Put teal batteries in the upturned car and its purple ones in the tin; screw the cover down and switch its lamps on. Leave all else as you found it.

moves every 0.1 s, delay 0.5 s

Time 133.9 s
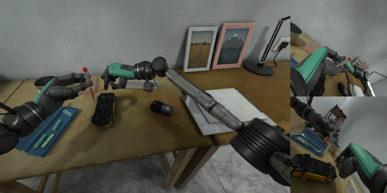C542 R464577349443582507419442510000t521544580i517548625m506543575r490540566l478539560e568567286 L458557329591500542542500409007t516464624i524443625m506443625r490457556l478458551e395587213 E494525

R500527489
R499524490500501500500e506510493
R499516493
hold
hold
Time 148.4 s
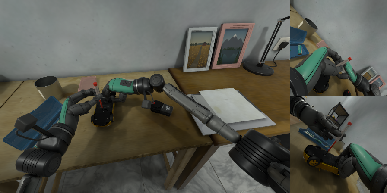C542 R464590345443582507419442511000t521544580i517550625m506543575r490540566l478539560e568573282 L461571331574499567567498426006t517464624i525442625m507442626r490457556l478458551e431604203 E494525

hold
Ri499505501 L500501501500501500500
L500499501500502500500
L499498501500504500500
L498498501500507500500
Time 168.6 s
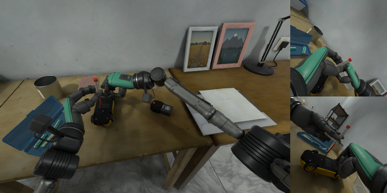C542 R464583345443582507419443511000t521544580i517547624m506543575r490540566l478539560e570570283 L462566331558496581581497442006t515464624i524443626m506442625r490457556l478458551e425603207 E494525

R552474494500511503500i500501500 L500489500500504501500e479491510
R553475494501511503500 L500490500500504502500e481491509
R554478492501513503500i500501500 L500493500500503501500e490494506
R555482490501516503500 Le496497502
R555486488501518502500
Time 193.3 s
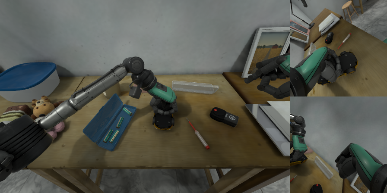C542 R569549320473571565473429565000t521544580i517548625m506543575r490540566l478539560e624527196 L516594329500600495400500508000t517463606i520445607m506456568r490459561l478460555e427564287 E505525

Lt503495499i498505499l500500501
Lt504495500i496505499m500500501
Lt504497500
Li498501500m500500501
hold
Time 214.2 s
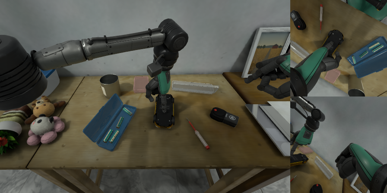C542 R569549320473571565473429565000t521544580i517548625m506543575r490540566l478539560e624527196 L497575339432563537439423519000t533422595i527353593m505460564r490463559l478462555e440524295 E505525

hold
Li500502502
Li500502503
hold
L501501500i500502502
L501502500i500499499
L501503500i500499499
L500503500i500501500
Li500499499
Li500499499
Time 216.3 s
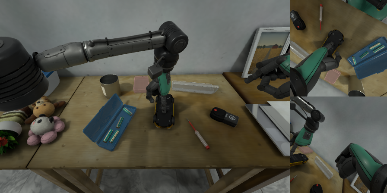C542 R569549320473571565473429565000t521544580i517548625m506543575r490540566l478539560e624527197 L497576339432563537439423519000t533422595i527354594m505460564r490463559l478462555e441525295 E505525

L503500480499466500500
L506500480499466500500i501499499e501498500
L508500481499466500500i502499499e500491499
L511499482500466501500i503499499e502492499
L514499483500465501500e500498499
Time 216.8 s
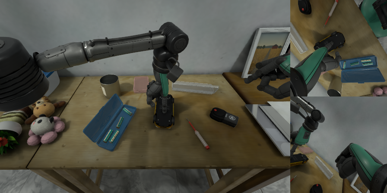C542 R569549320473571565473429565000t521544580i517548625m506543575r490540566l478539560e624527197 L495576330422563501437423487000t533422595i527353593m505460564r490463559l478462555e441525296 E505525

L515500484500465500500i501499499
L516500487499466500500i500499499
L517500489499466500500i498499499
L518500491499466500500
L519500493500466500500i498499499e501501501
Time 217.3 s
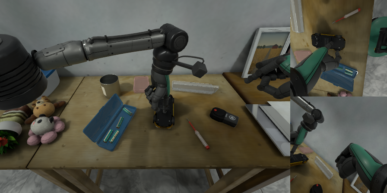C542 R569549320473571565473429565000t521544580i517548625m506543575r490540566l478539560e624527197 L498576318435563457455423455001t533422595i528353592m505460564r490463559l478462555e441524295 E505525

L520500495500466500500e500499500
L521500498500466500500
L521499501499465500500
L520500503499465500500i501500500
L520500505499466500500
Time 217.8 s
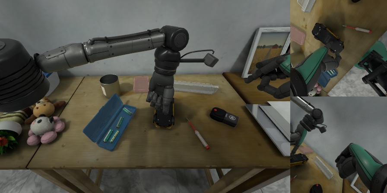C542 R569549320473571565473429565000t521544580i517548625m506543575r490540566l478539560e624527197 L508576310471563428488423437001t533422595i527352591m505460564r490463559l478462555e441526296 E505525

L518500507500467500500i502500500e501498501
L513499507499475500500
hold
Li499500500
L500500500500500500500i498500500
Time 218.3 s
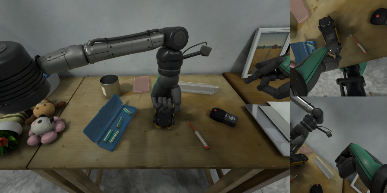C542 R569549320473571565473429565000t521544580i517548625m506543575r490540566l478539560e624527197 L520576309516563424526423441001t533422595i527352591m505460564r490463559l478462555e440527296 E505525

Li497500501
Li498501502
hold
L500500499
Li502500500
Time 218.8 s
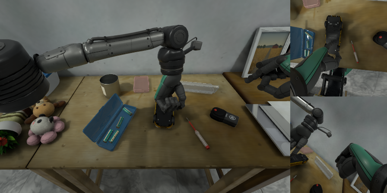C542 R569549320473571565473429565000t521544580i517548625m506543575r490540566l478539560e624527196 L527576312540563434544423454001t533422595i528352591m505460564r490463559l478462555e440526295 E505525

L500498499i502501501
L500495500i502500500
L500493500i501501501
L500495500i500501501
Li499501501
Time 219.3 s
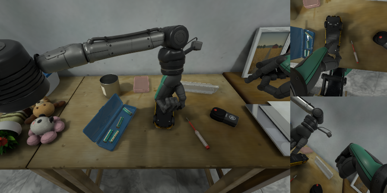C542 R569549320473571565473429565000t521544580i517548625m506543575r490540566l478539560e624527196 L527576312540563434544423453001t533422595i526353592m505460564r490463559l478462555e441526296 E505525

Li499502502
Li499502503
L500498500
L500487500
L500475499i500499499
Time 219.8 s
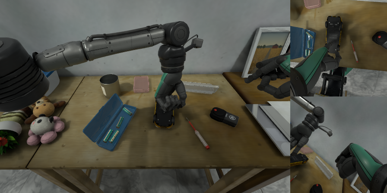C542 R569549320473571565473429565000t521544580i517548625m506543575r490540566l478539560e624527196 L527574312540563434544423453000t533422595i528354594m505460564r490463559l478462555e441525295 E505525

L501473500502504500500i500499499
L502481500505510500500i500499499
L503489501509519499500i500499499
L504495501512526499500e508490498
L505497501514531498500i500499499e507490498
L505498501515533498500i500499499
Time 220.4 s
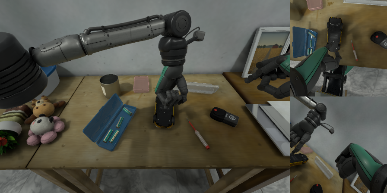C542 R569549320473571565473429565000t521544580i517548625m506543575r490540566l478539560e624527196 L527568312540563434544423453000t533422595i527355595m505460564r490463559l478462555e441524295 E505525

L505499500516534499500
L505499500516534499500i500499499
L504499499516534498500
L505500499515534497500i500499499e493496499
L509504498515532495500e492499500
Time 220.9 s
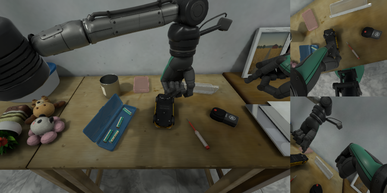C542 R569549320473571565473429565000t521544580i517548625m506543575r490540566l478539560e624527197 L528564313515575435518433428000t533422595i527354594m505460564r490463559l478462555e445519294 E505525

L514508496514531492500e491505501
L517512495512531489500i500499499e488511502
L519513495511531488500
L519515494511530488500
L520515494511530487500i500501501
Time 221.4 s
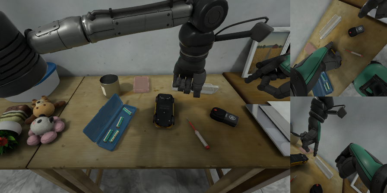C542 R569549320473571565473429565000t521544580i517548625m506543575r490540566l478539560e624527196 L529564314485589458467455417000t533422595i527353593m505460564r490463559l478462555e445517294 E505525

L520515495511530487500
L519515495511529487500i500501502
L512510497507520491500i500502503
L505504499
Li500500499
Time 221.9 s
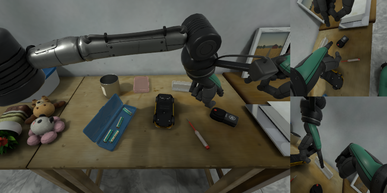C542 R569549320473571565473429565000t521544580i517548625m506543575r490540566l478539560e624527197 L538571312487598486421481442001t533422595i527352592m505460564r490463559l478462555e441522295 E505525

Li500499499
Li500500499
Lt500501502i500502503
Lt499514514i499509510m500502509r500500501
Lt495537527i498517517m500492537
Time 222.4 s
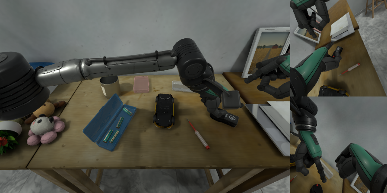C542 R569549320473571565473429565000t521544580i517548625m506543575r490540566l478539560e624527196 L545576311499600500404499471000t533422595i527355596m505460564r490463559l478462555e438531296 E505525

Lt489571527i497532524m500464556r500499503l501500502
Lt486572513i498525517m498441546r500498506l501499503
Lt487549501m499448523r500498505l501499503
Li500508504m503469504l500499503
Lt496509497i500506502m502485499r500499501l500500501
Li500505502r500499501
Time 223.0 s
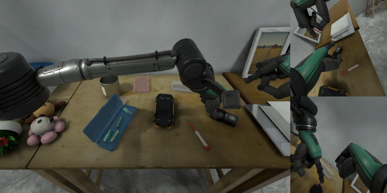C542 R569549320473571565473429565000t521544580i517548625m506543575r490540566l478539560e624527197 L545576311499600500404499470009t532437611i526364605m507462579r490463559l478462555e438531296 E505525

L500501499t499494500i500506501m500505499l501500500
L500503499t500487501i500508500m500512500
L500506499t500484501i500510500m500512500
L500507500t500486500i500508499m500512500
L500507500t500487500i500509499m500512500e499499500
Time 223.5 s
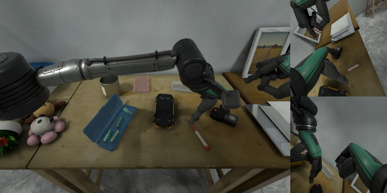C542 R569549320473571565473429565000t521544580i517548625m506543575r490540566l478539560e624527197 L545576311499600499405499470096t516509624i524393624m506397626r490461565l478461559e438531296 E505525

L500506499t500486500i500511500m500512500
L500506499t500487500i500512500m500512500
L500506499t500490500i500512500m500512500
L500506500t500492500i500512500m500512500
L500506499t500494500i500512500m500507500
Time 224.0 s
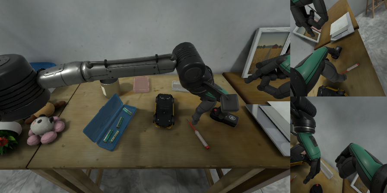C542 R569549320473571565473429565000t521544580i517548625m506543575r490540566l478539560e624527197 L545578310499600499404499470070t515494624i524408626m506409625r490460566l479461559e438532296 E505525

L500507499t500498500i500505500m500505500
L500507499i500502500m500501500
L500507499t500497499i500502499m500503499r500500499l500500499
L500506499t500499500i500502500m500502500r500499500l500500501
L500506499t500498500i500501500m500501500r500499500l500499500
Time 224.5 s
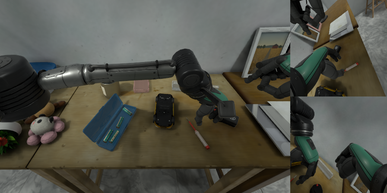C542 R569549320473571565473429565000t521544580i517548625m506543575r490540566l478539560e624527196 L545581310499600499404499470033t515476624i524426625m506429625r490460566l479461559e438532296 E505525

L500506500t500496500i500502500m500502500r500500498l500499498
L500507500t499500500i500501500m501500500r500501500l501500500
L500507499t500501500l500501501
L500507499m500499500
L500506499
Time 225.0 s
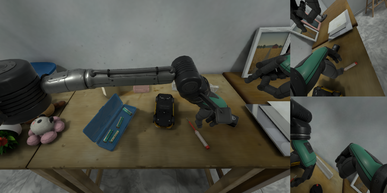C542 R569549320473571565473429565000t521544580i517548625m506543575r490540566l478539560e624527196 L545585310499600499404499470023t515472624i524434625m506434625r490460565l479461559e438534296 E505525

L500506499
L500506499
L500505499
L500503500
hold
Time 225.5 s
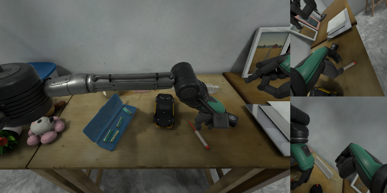C542 R569549320473571565473429565000t521544580i517548625m506543575r490540566l478539560e624527196 L545588309499600499404499470021t515471624i524435625m507435625r490460566l479461560e438536296 E505525

hold
hold
L499509498
L498517497
L498519497
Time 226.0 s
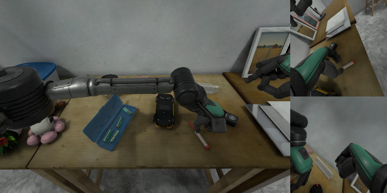C542 R569549320473571565473429565000t521544580i517548625m506543575r490540566l478539560e624527196 L546591309499600499404499470022t515472624i524435625m506434625r490460566l478461560e438537295 E505525

L499512499
L500510499e500501500
L500509500
hold
L500502500
hold
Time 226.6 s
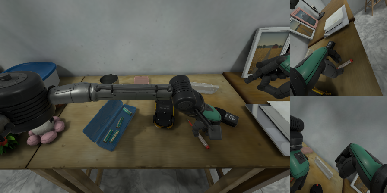C542 R569549320473571565473429565000t521544580i517548625m506543575r490540566l478539560e624527196 L545596308499600499404499471022t515472624i524435625m506434625r490460566l478461560e437540295 E505525

hold
hold
L499501500
L499502500
hold
L500502500
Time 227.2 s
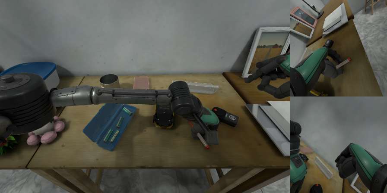C542 R569549320473571565473429565000t521544580i517548625m506543575r490540566l478539560e624527196 L545600308500600499404499471022t515471624i524435625m506434625r490460566l478461560e438541295 E505525

Lt500501501
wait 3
Lt500497500i500502500m500502500
Lt500495500i500504500m500504500
Lt500494500i500504500m500504500
Lt500493499i500505500m500504500
Lt500492499i500505500m500504500
L500502500t500492499i500505500m500504500
Li500505500m500504500
Lt500498499i500500499m500502500
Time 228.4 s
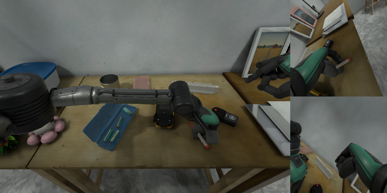C542 R569549320473571565473429565000t521544580i517548625m506543575r490540566l478539560e624527197 L545600308499600499404499471018t515470625i524437625m506437625r490460566l478461560e438541295 E505525

Lt501493498i499503499m500502499
Lt502487496i499505498m500504498r500499498l501499498
Lt502483494i499507498m500505497r500500497
Lm499506497r500500497l501500497
Li498508497r500500497l501500497
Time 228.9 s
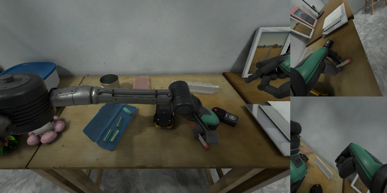C542 R569549320473571565473429565000t521544580i517548625m506543575r490540566l478539560e624527197 L545599308499600499404499471008t515466625i524443626m506442626r490460566l478461560e438541295 E505525

L500502500t502485495r500500497
Lr500500497l500500498
Lr500500497l500500498
L500503501
Lr500499498l500499498
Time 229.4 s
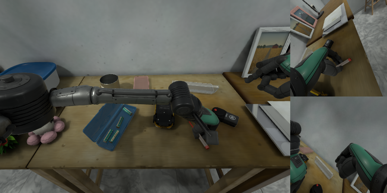C542 R569549320473571565473429565000t521544580i517548625m506543575r490540566l478539560e624527196 L545600308499600499404499470006t515464624i524443625m506442625r490460563l479461557e438541295 E505525

hold
L500502500
Lr499499499l500499499
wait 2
L500498500t502485495r500499499l500499499
L500496501
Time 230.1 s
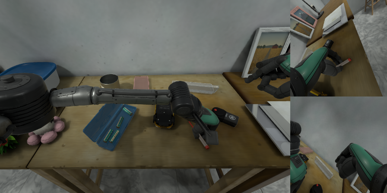C542 R569549320473571565473429565000t521544580i517548625m506543575r490540566l478539560e624527197 L545600308500600499404499471006t514464624i523443625m506443625r491459558l479459552e438541295 E505525

L500494501
L500493500
L500492499
L500493500
L500495500
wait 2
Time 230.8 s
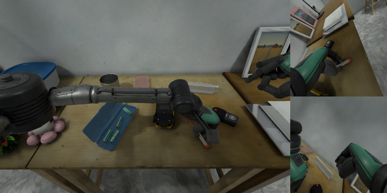C542 R569549320473571565473429565000t521544580i517548625m506543575r490540566l478539560e624527196 L545598308499600499404499470006t514464624i523443625m506443625r490458556l478458551e437540295 E505525

hold
Rt500501502i500503501
Rt499498518i499517504m499501511
Rt497481538i501537504m498514534
Rt495458540i503543501m499537546
Rt496449522i505533497m501557535l501500500
Rt498465504i506523495m502547514 Lt501486496m500507497r500499500
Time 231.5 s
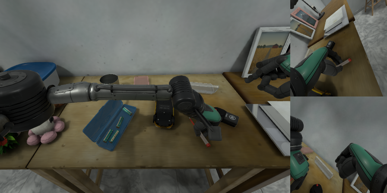C542 R569549320473571565473429565000t521544580i517548625m506543575r490540566l478539560e624527196 L545596308499600499404499470006t515464624i523443625m506443625r490458556l478458551e437539295 E505525

Rt499483497m502527501
Rt499493498
Rm500503500
hold
hold
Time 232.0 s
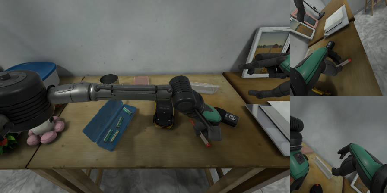C542 R569549320473571565473429565065t516506626i520592628m505580624r490540566l478539560e624527196 L545596308499600499404499470006t515464624i523443625m506443625r490458556l478458551e437539295 E505525

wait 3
R498496500496502499500t500508502i500499500m500498500 L500490500498500499500
R497492501493504498500t500514502i500494500m500492500 L499481501495500498500
R494491500490504497500t500516501i500491500m500488500 L499476502493499496500
R494490500490504496500t500512500i500492499m500488500 L498479502492497495500
R494491500490504496500t500510500i500491499m500488500 L498482502491495492500
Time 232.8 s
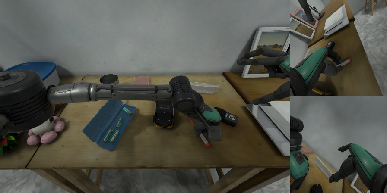C542 R569549320473571565473429565096t515488623i523603625m506607625r490540566l479539560e624527196 L545596308499600499404499470005t514464625i523443625m506443625r490457556l478458551e437539295 E505525

R495490501491504497500t500512500i500490500m500488500 L497486502492493490500
R495490501491505497500t500514500i501488500m500488500 L496490502492491489500e481506496
R495491501490505497500t500511500i501488500m500488500 L496492502493490488500e481507496
R494492500490505497500t500509500i500488500m500488500 L496494503492489487500e481509495
R494493500490504497500t500504500m500491500 L496495503492489487500
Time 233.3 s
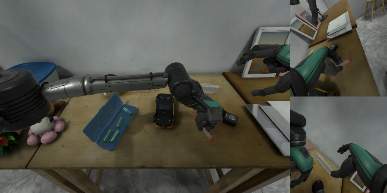C542 R567546320480580556475440576071t515506624i523591626m506593625r490540566l479539560e624521199 L545587309505599490405502468005t514464625i523443625m506443625r490457556l478458551e435538295 E505525

R493492501491504497500t501503499i499497499m500498499r500500499l500500499 L496495503492489487500
R492495500491504497500t500501500i500498500m500498500l501500500 L496495502493489487500
R490498499490505497500t500501500 L497496501493488486500
R487500498490505498500t500506499i500496500m500495500r500500499l500500499 L497497501493488486500
R485503497491505498500t500502500i500497500m500497500r500500501l500500501 L496497502493488487500
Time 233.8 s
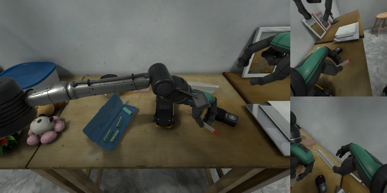C542 R565542320488589543479455587035t515523625i524573626m506573625r490540566l479539560e626527210 L544582309528594479414515451005t514464625i523443625m506443625r490457556l478458551e426542293 E505525

R484506496492504498500t500505499i500497499m500498499r500501500l500500499 L496497502493489487500
R483507496492504498500t500498500i501500500m500500501r500500501l500500501 L497498501493489487500
R483507496492504499500m500500501 L497499501493488487500
R483508496492504499500i500501501 L497498501493488487500
R483508496491504499500m500500499 L497499500493488487500
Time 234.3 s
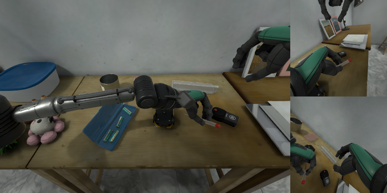C542 R560541319494596528484471595026t515527624i523568625m506568625r490540565l479539559e624538228 L543580310553581476430525433005t514464625i523443625m506443625r490457556l478458551e418549289 E505525

R483508496491504499500 L497499500493488487500
R483507496492504499500 L498499500493489486500
R483508496492504498500 L498498500493489486500
R484507496493504498500 L498499500493488487500
R490505497495503499500 L498499500493488487500
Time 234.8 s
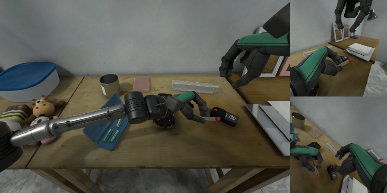C542 R551545316498599515491485598026t515526624i524568626m506567626r490540566l478539560e618542243 L543578311574564479452529417005t514464625i523443625m506443625r490457556l478458551e413563282 E505525

R496502499498501500500 L499499500493488487500
L499498499493488487500
L499498499493488487500e521530462
L499498499493488487500
L500499499493488486500
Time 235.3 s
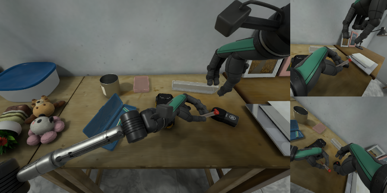C542 R543549314500600501498499600027t515526624i524568626m506568625r490540566l478539560e611543255 L542576312590543490477526406005t514464625i523443625m506443625r490457556l478458551e414581269 E505525

L500499499493488486500
R500499499 L500498499494488487500
L500498499494488487500
L501498499493489488500
L501499499495493492500
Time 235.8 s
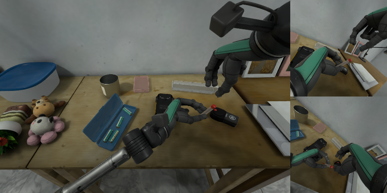C542 R543549314500600500498500600027t515526624i524568626m506568625r490540566l478539560e610543257 L541574313598521505502516401005t514464625i523444625m506443625r490457556l478458551e423597251 E505525

hold
L500500500500499499500
hold
hold
R501506500i500498499
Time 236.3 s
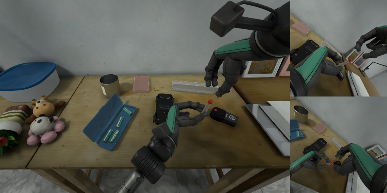C542 R543549314500600500498500600027t515526624i524568626m506568625r490540566l478539560e610543257 L541572314597501523523501403005t514464625i523444625m506443625r490457556l478458551e441605228 E505525

R501512500t500504500i500496499m500498500r500500499l501500499
R501516500t500501501i500498500l501500500
R501516499t500502500i500499500m500499500
R501516499t501508498i499496499m500496499r500500498l500500498
R501514499t500501500i500501500m500499500r500500501l499500500
